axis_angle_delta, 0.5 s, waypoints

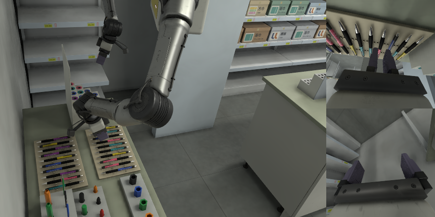R 303 -220 143, 31 -4 -95, 13 99 0, 94. L 281 281 52, -33 -9 -94, 26 -97 1, 17. Base. Camera 249 1186 871, -17 -79 -59, -98 12 12

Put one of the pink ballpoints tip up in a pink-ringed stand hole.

right position: 0.1 0.0 0.1
left position: 0.0 0.1 -2.5; rotation: 0.03 -0.28 0.96 0.1
base: 0.0 0.0 0.0
